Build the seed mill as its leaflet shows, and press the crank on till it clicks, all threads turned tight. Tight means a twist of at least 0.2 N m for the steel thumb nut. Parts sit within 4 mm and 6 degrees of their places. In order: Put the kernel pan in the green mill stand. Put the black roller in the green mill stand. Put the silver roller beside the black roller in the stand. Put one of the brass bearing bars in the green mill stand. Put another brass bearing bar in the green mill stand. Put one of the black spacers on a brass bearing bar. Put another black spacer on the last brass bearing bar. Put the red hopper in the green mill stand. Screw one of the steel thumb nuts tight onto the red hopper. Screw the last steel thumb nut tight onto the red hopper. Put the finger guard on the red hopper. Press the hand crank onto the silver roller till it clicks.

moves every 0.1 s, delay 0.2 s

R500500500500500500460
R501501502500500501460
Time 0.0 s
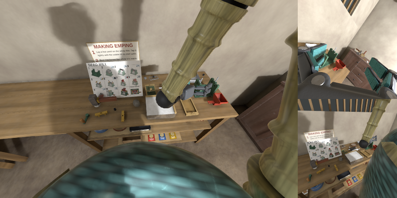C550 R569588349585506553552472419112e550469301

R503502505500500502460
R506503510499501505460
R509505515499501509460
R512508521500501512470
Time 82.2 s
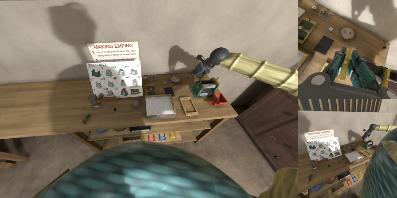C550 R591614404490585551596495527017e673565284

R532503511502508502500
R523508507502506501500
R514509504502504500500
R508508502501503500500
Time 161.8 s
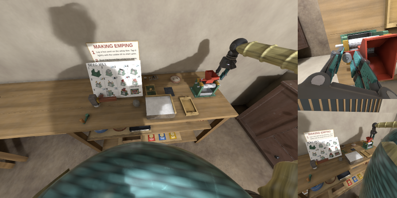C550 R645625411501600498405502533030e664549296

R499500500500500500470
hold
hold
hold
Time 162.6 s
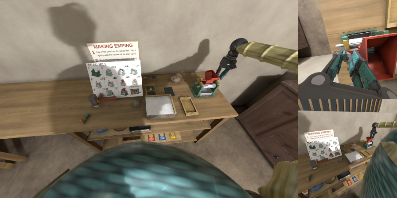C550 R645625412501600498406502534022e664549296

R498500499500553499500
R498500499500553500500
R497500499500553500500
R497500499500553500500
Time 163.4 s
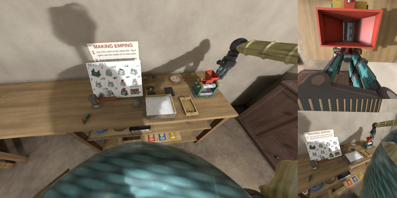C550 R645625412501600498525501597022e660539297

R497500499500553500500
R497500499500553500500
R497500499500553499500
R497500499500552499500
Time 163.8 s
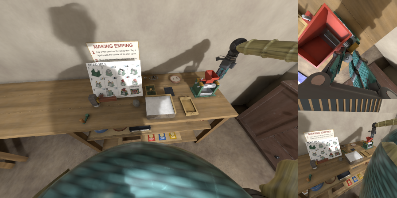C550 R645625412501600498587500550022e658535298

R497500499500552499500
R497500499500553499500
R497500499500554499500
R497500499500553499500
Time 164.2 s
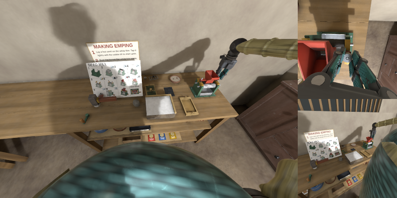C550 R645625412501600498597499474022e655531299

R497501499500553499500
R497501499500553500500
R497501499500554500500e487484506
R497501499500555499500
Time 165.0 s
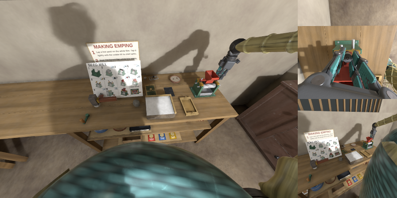C550 R645625412501600499470499404022e646519302

R498501499499535499500
hold
hold
R498501498500501500500
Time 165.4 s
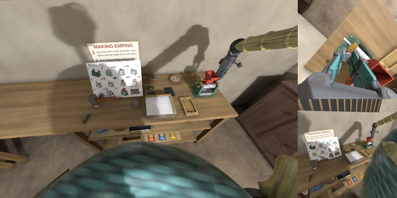C550 R645625412501600499415500447022e640514305

hold
hold
R497501499500500500510
R497500499500496500508
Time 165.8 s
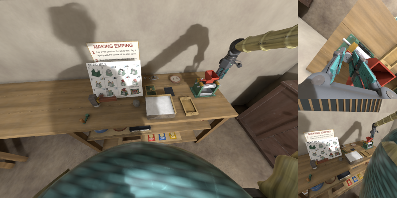C550 R645625412501600499414500449022e640514305

R499499499499477501500
R499499499499456501500
R499500499500446501500
R499499500500445500500
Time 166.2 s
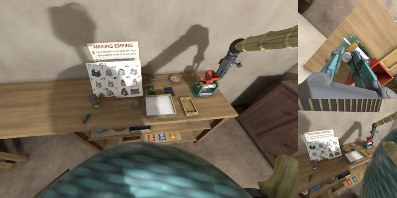C550 R645625412501600498422500437029e642515304

R499499500500446500500
R499499500500445501500
R500500500500446501500
R500500500500447501500
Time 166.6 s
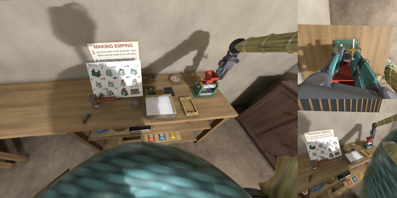C550 R645625412501600498493498400030e648522302

R499499500500448501500
R499499500500448501500
R499499499500448500500
R498499500500448500500
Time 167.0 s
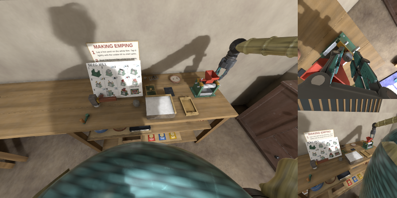C550 R645625412501600498568498426030e653528299

R498500500500448501500
R499500499500448501500
R500500499500448500500
R500499500500448500500
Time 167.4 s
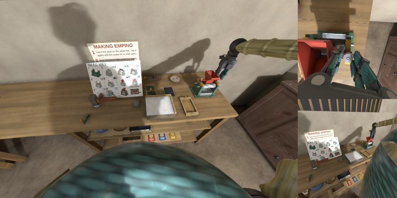C550 R645625412501600498600499496030e657533298

R499499500499448500500
R498500500499448500500
R498500500500448501500
R498499500500447501500
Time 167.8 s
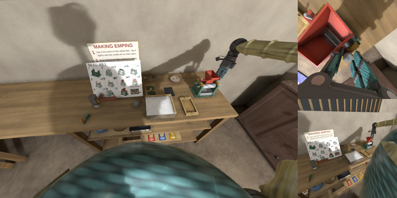C550 R645625411501600498573500568030e659537297

R500499500500448500500
R500499500500448500500
R499499500499448501500
R499500499499448501500
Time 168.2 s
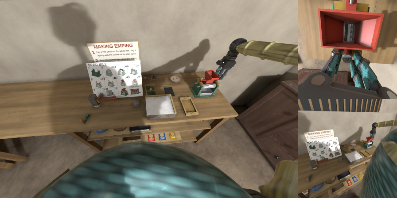C550 R645625412501600498502502600030e661541297

R499500500500448500500
R500499500500448500500
R499499500500451501500e506518499
R498500500500469500500e507521497
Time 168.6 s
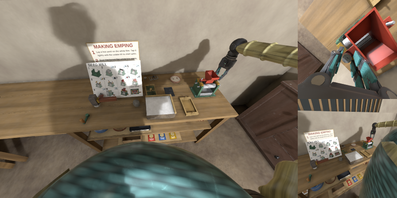C550 R645625412501600498431502572030e662544296

R499500499
hold
hold
R499500500500500500470
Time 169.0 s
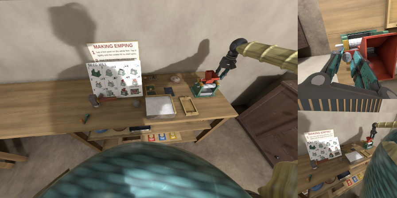C550 R645625412501600498405502532030e664550296

R499500500
hold
hold
R498499499500504500500
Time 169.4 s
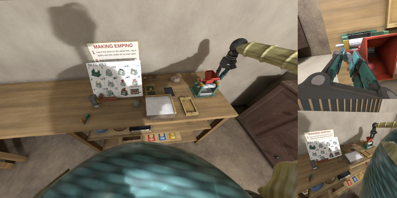C550 R645625412501600498405502532023e664550296

R498499499500522500500
R498499499500541500500
R497499500500549500500
R497499500500551499500
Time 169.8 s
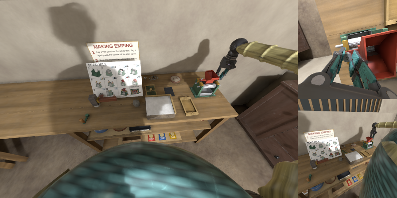C550 R645625412501600498411502545022e664550295

R497500499500552499500
R498500499500552500500
R498500499500552500500
R498500499500552500500
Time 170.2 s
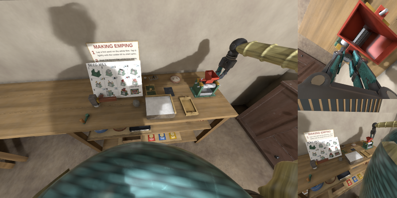C550 R645625412501600498466502594022e663547296

R497500499500552499500
R497500499500552499500
R497500499501552500500
R497500499501552500500
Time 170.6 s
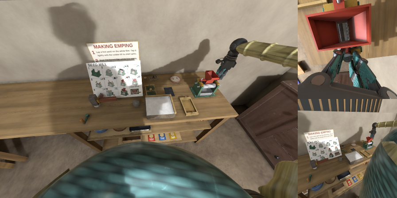C550 R645625412501600498542501591022e662544296

R497500499500551499500
R497500499500551499500
R497500499500552500500
R498500499500552500500e498496501
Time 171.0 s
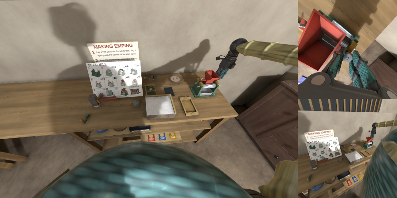C550 R645625412501600498593499536022e660541297

R497500499500552500500
R497500499500552500500
R497500499500552499500
R497500499500552499500
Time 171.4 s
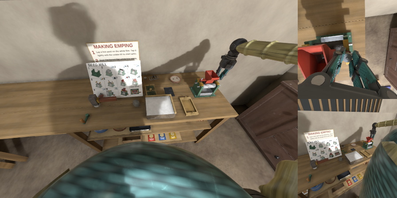C550 R645625412501600498592498460022e659538297

R497500499500552500500
R497500499500553500500
R497500499500554500500
R497500499500554499500
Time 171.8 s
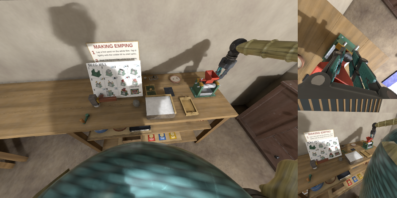C550 R645625412501600499539498408023e658534298

R497500499499553499500
R497500499499536500500
R497500499500515501500
hold
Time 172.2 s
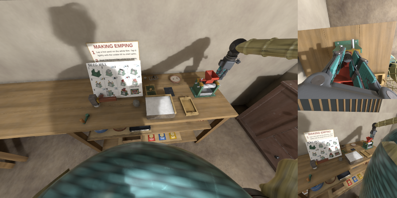C550 R645625412502600498463499407023e654530299

hold
R498500499500516500500
R498500499500528500500
R497500499499521500500
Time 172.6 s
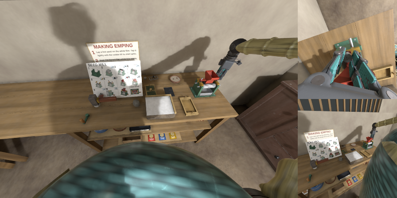C550 R645625412501600499452499412022e654529299

hold
hold
R498500499500503501510
R498500499500503501507
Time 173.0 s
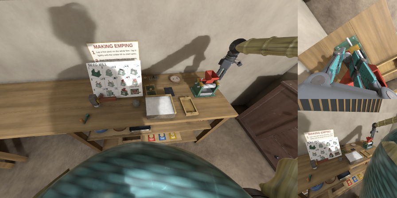C550 R645625412502600498432500426024e653527300

R499499499500502500500
hold
R498498500
R498495500
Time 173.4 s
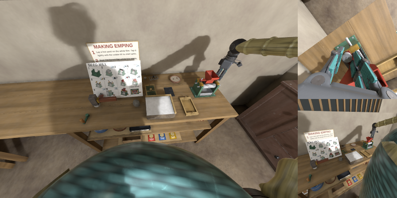C550 R645625412501600498431499428030e653527300

R498490500
R498481499
R498474499
R497472500500499500500
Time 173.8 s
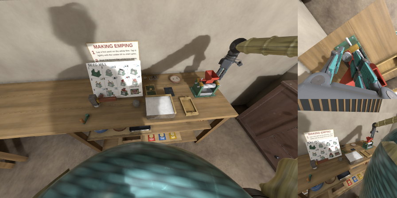C550 R645624412501600498430499428031e653526299

R495473502501497500500
R489477503502493499500
R483482504504488499500
R476489507506483499500
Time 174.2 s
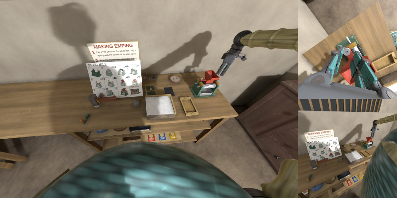C550 R644613412501600499432500427031e652522297

R471495509507479499500e502501497
R466498511509475499500
R463499512510473498500
R460499512510471498500
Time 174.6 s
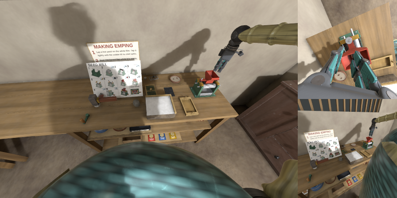C550 R634608415502600508452507413031e652520296

R458499512509470498500
R458500512509470498500
R458500513509470498500
R458500513509471498500
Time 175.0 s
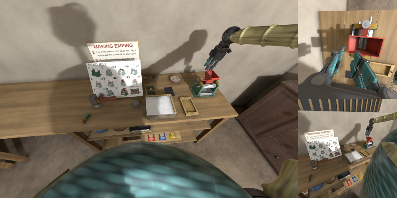C550 R618607420499598521493521403031e652521297

R457502512508470497500
R457505512507470497500
R457507513506470498500
R457510513506469498500
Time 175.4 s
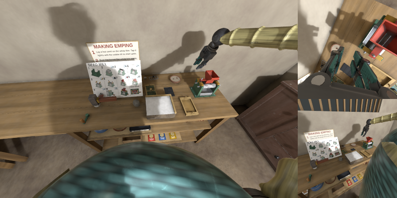C550 R599608426491595531537532413031e650524301

R457513513505469498500
R456515513504469499500
R456516513504469499500
R456517512504470499500
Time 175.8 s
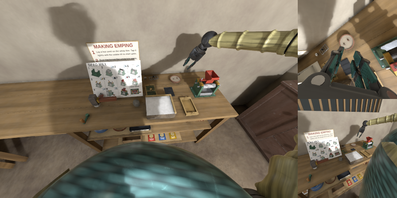C550 R580612432480593531573536442031e646531310

R457517512505470499500
R456518513506469499500
R456518513507469499500
R457518512507470500500
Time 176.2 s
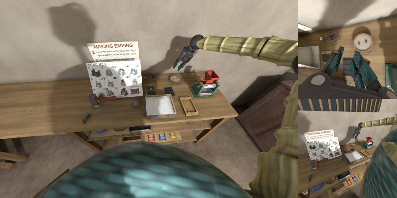C550 R561619437468592524592536483031e638542322

R457517512507470501500
R456517512508470501500
R456517513509470501500
R456517513509471502500
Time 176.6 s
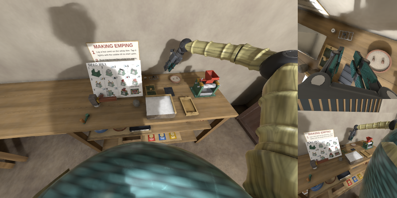C550 R543627443460590515589535530031e627554333

R457517512510471502500
R457518512511471502500
R457518513513472503500
R457518513514473503500
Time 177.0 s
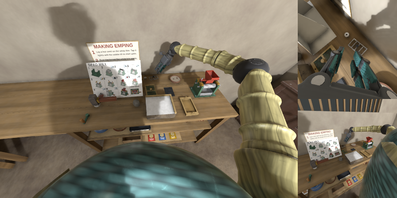C550 R523635448452588506565530570031e612567342

R458517512515474503500
R461515511514476503500
R466513510513479503500
R474510508510484503500
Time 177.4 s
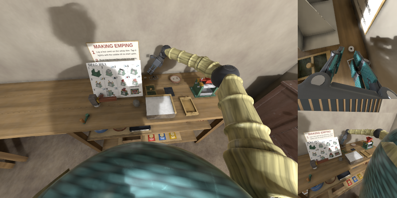C550 R505643453447585501528516595031e594579349

R481508505507489502500
R489504504505493501500
R493502502503496501500
hold
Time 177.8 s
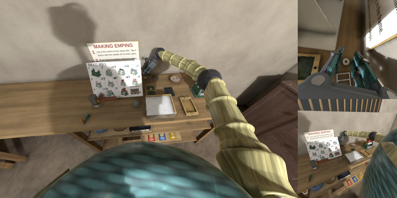C550 R493648457443582499502503600031e581586352

hold
hold
hold
hold
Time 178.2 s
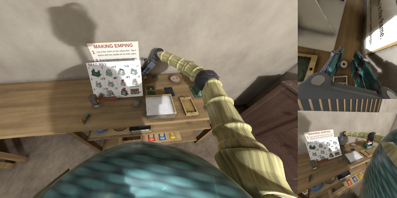C550 R491648457443582499499500600031e579587352

hold
hold
R501500500
hold
R500500500
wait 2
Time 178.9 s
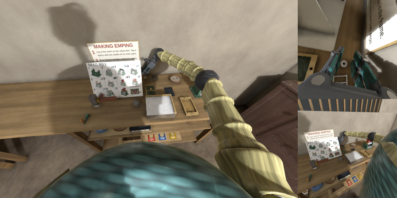C550 R491648458443582499499500600031e579587352

R500503500501500500511
R500506500
R500511500
R500514500
R500516500
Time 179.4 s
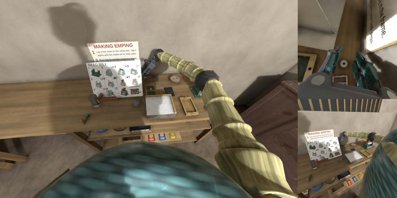C550 R491650458443582500499499600042e579588352

R500517500
R500515500
R500512501
R500507501
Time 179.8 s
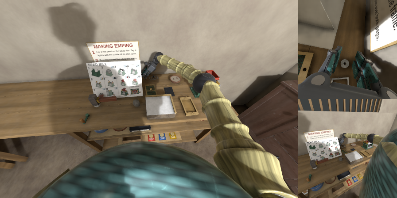C550 R491658458443582499498500600042e577592352

R500505500
hold
hold
hold
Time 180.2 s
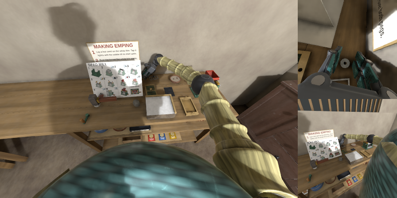C550 R491661458443582500499500600042e576594351

R500500499500500500460
R500500499500500500460
R500500500500500500461
hold
hold
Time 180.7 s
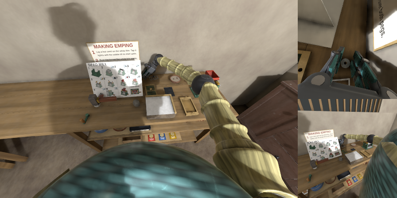C550 R492661458443582500499500600026e577594351

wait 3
R500496500
R500491500
R500485499
R500481499
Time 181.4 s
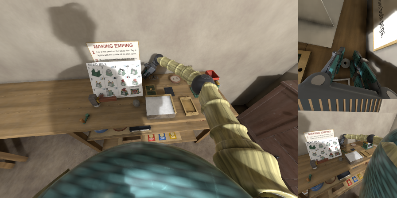C550 R491660458443582500499500600026e577594351

R503479499499501499500
R508479497499502499500
R515480494499505499500
R523480492499508498500
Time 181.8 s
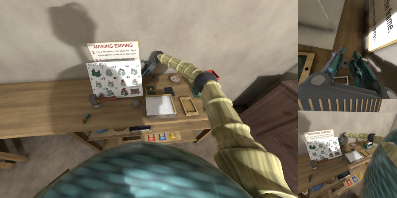C550 R492653458443582500499500600026e579590352

R532480489499511497500
R537482486499513496500e550473485
R543481484500515496500e552469483
R546480483500516497500
